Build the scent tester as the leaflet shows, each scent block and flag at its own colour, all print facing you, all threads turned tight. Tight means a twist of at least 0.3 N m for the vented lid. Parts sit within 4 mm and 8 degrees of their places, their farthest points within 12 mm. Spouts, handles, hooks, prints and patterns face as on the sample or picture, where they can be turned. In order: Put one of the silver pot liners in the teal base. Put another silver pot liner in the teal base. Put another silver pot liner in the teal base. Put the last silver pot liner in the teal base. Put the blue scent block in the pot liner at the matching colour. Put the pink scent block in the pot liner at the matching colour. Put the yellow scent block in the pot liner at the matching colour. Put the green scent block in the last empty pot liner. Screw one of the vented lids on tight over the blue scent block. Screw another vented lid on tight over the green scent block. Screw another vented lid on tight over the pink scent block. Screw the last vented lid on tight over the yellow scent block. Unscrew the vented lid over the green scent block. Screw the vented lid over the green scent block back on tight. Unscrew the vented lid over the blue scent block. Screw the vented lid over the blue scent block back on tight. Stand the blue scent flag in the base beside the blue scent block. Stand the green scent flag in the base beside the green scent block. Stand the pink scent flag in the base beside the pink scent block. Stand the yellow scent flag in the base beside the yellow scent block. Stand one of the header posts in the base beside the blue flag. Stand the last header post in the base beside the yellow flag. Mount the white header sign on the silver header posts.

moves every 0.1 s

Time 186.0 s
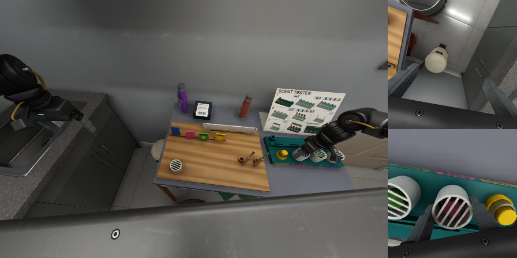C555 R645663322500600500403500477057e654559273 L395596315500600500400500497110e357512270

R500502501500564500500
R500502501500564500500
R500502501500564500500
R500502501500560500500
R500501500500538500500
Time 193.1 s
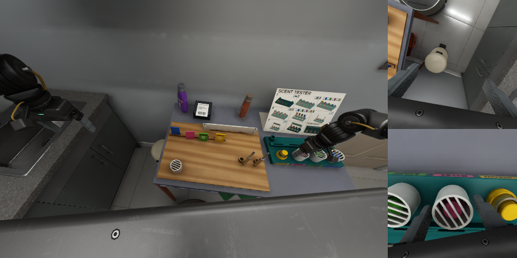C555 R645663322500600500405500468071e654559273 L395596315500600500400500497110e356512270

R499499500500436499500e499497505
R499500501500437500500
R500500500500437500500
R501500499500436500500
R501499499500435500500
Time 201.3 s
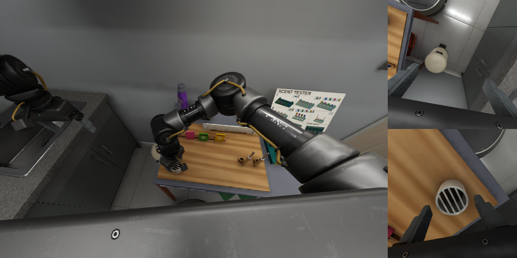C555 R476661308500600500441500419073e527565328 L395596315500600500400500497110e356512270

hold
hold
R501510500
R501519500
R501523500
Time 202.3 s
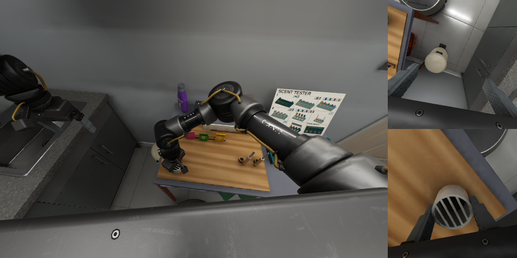C555 R477670308500600500441500419057e527571326 L395596315500600500400500497110e357512270

R500500500500500500490
R500498500500500500490
R500487499500500500490
R501475500500499500500
R508468502500495500500
R516466504500488500500
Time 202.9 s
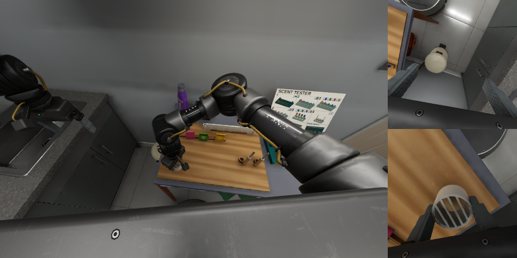C555 R479660309500600500445500416057e528566328 L395596315500600500400500497110e357512270

R531468507500477500500
R544471511500467500500e538468516
R552477513499461500500e546468516
R553483513499459499500
R553487513500458499500
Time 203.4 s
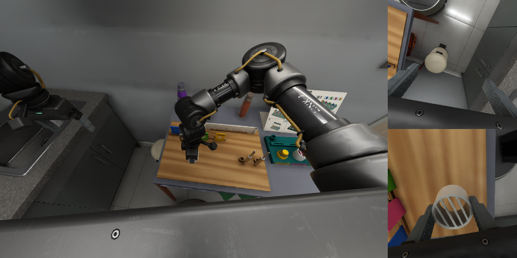C555 R501646314500600500504500400057e547549335 L395594315500600500400500497110e357511270

R553488513500458500500
R551491512500459500500
R552492512500458500500e552484499
R550493512500458499500
R551493512500458499500
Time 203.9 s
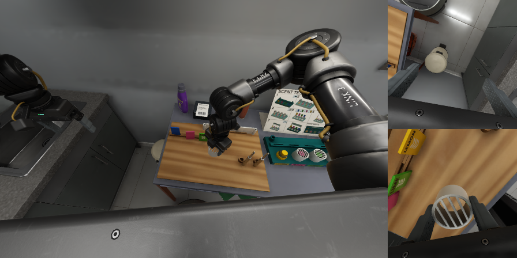C555 R527643321500600500570500429057e574542336 L395596315500600500400500497110e357512270

R550496510500458500500
R549496510500458500500
R549496510500458500500e549490484
R551497510500458499500
R550498508500458500500e551499477
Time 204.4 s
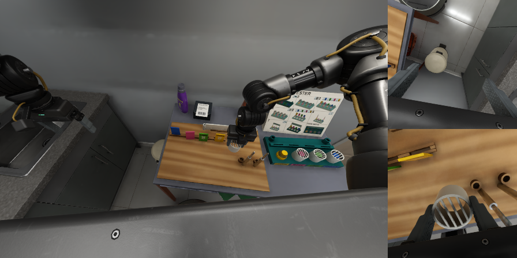C555 R553641326500600500600500494057e601538329 L395596315500600500400500497110e356512270

R550499507500458500500e553508473
R550499506500458500500
R551501505501458500500
R551502504501458500500e546510465
R551503502500458499500
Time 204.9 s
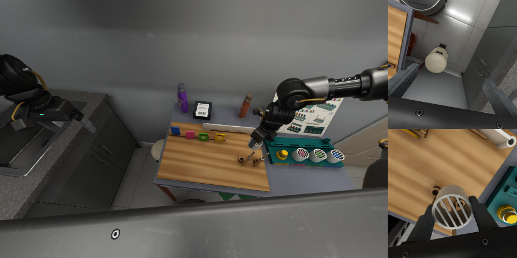C555 R579641328500600500578500563057e627541313 L395596315500600500400500497110e357512270

R552504500500458499500
R553505499500457500500
R554507496500457500500e533512459
R555509493500457500500
R555512491501459499500
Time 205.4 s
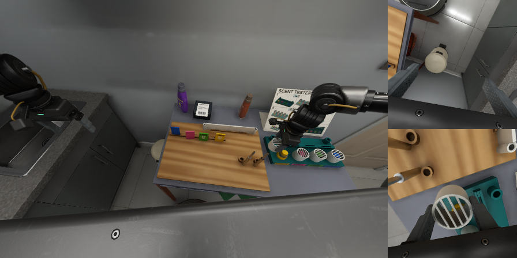C555 R606645326499600500516501599057e644546293 L395596315500600500400500497110e357512270

R553513492501461500500
R543513492500469499500
R529511494500480499500e509509481 Le500500501
R514507498500490499500
hold
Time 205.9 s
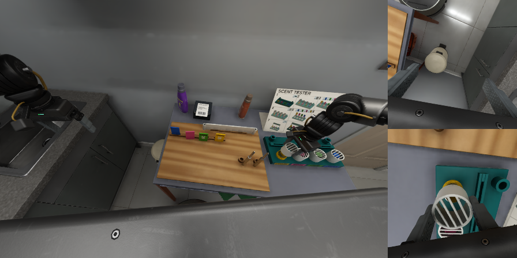C555 R622650324500600500477500597057e651550280 L395596315500600500400500497110e356512270

hold
hold
hold
R500507499
R500515499
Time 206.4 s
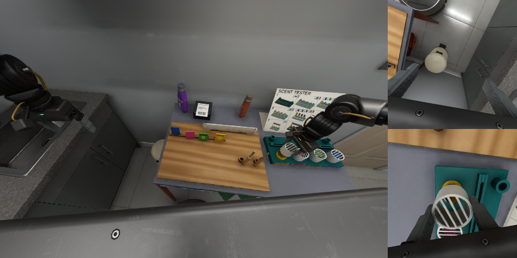C555 R622652324500600500477500597057e651550281 L395596315500600500400500497110e356512271

R500522499
R500523500
R500518500
R500511500
R500506500
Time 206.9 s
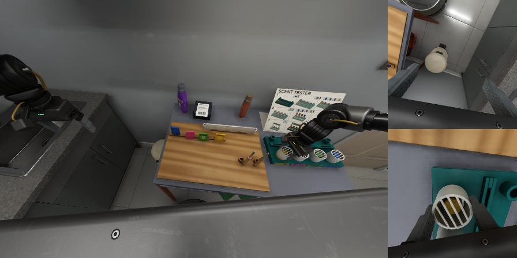C555 R622661324500600500477500597057e650554284 L395596315500600500400500497110e356512270

R500505500
hold
hold
R500501500501524500500
R500502500501548500500
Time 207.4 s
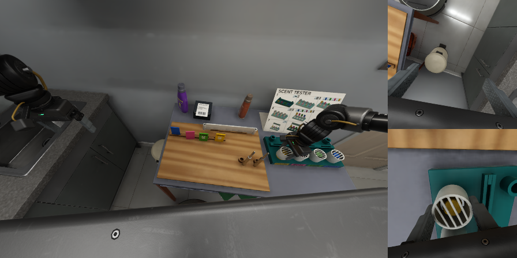C555 R622662324500600500497500600057e650555284 L395596315500600500400500497110e357512270

R500502500501561500500
R500502500501563500500e500501500
R500502500501563500500
R500502500501562500500
R500502500501562500500
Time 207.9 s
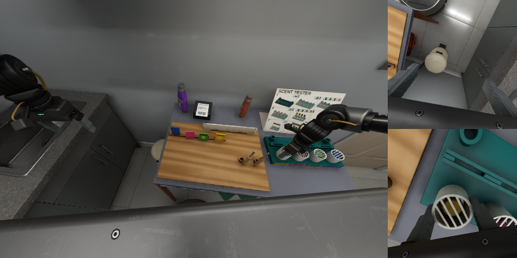C555 R622662324500600500587500550057e650556283 L395596315500600500400500497110e357512270

R500502500501563500500
R500502500501564500500
R500502500500563500500e500501500
R500502500500563500500
R500502500500563500500
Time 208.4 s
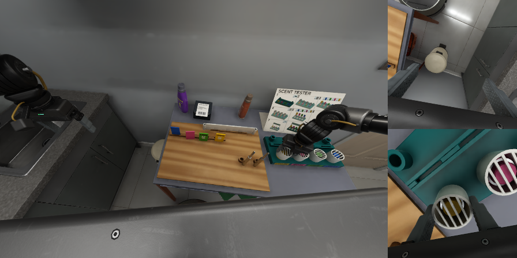C555 R622662324500600500584500446057e650557283 L395596315500600500400500497110e357512271

R500502500500562500500
R500502500500563500500
R500502500500563500500
R500502500500564500500e500501500
R500502500500562500500
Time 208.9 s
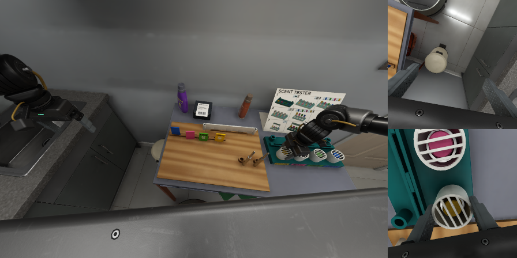C555 R622662324500600500490500400057e650559282 L395596315500600500400500497110e357512271

R500502500500563500500
R500502500500563500500
R500502500500563500500
R500502500500562500500e500500500
R500502500500562500500
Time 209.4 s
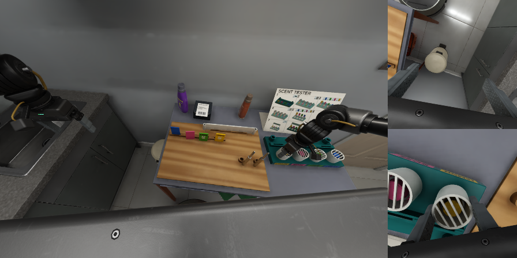C555 R622662324500600500407500463057e650560281 L395596315500600500400500497110e357512271

R500502500500563500500
R500502500500562500500
R500502500500563500500
R500502500501560500500
R500501500501539500500
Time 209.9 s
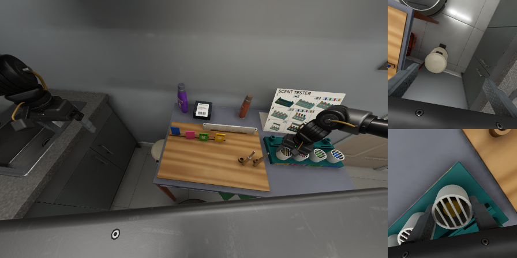C555 R622662324500600500421500561057e651561280 L395596315500600500400500497110e357512271

hold
R500501500500503500500
hold
hold
R500501500500500500514
hold
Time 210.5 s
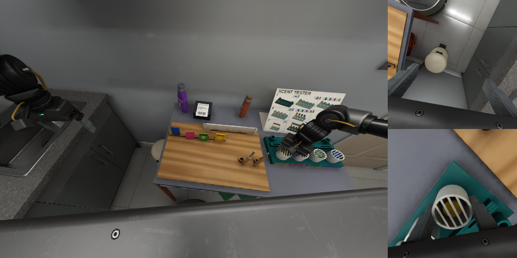C555 R622663324500600500425500566061e651562280 L395596315500600500400500497110e357512270

hold
hold
R500500500500487500500e500497501
R500500499500463500500
R499499500500444500500
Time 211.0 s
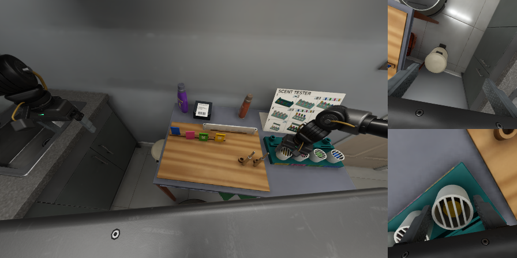C555 R622663323500600500408500538071e650561281 L395596315500600500400500497110e357512270

R499500500500436500500
R500500500500436500500e500494502
R501500500500436500500
R500499500500436500500
R500499500500437500500
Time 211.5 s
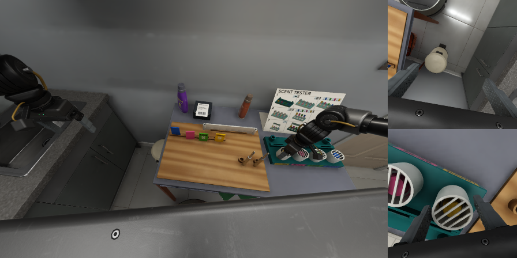C555 R622663323500600500425500433071e650560281 L395596315500600500400500497110e356512270

R500499500500436500500
R500500500500437500500
R500500500500436500500e500497501
R500500500501437500500
R500499500501437500500
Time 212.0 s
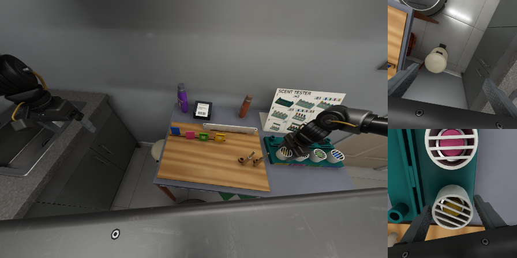C555 R622663324500600500527500404071e650559281 L395596315500600500400500497110e356512270

R500500499500436500500e499496503
R500499500500435499500
R500499501500436500500
R500500500500436500500
R500500500500437500500
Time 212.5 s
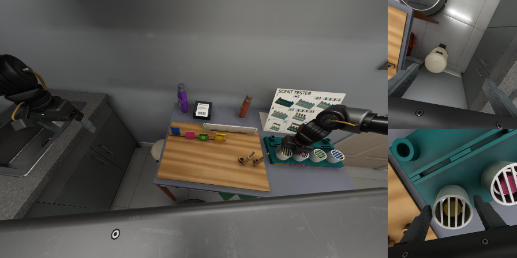C555 R622662324500600500599500483071e650558282 L395596315500600500400500497110e357512270

R500500499501437500500e500496501
R500500499500437500500
R500499500500449500460
R500499500500473500460
R500500500500493500460
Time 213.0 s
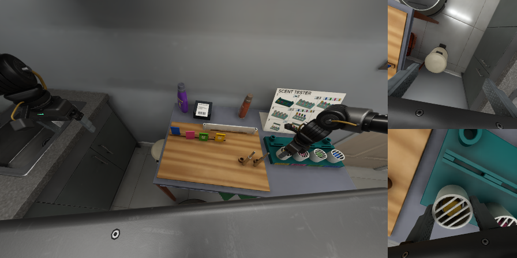C555 R622662324500600500581500558058e650556283 L395596315500600500400500497110e357512270

R500500500500499500460
R500500500500500500490
R500500500500500500490
R500501500500514500490
R500502500500538500500
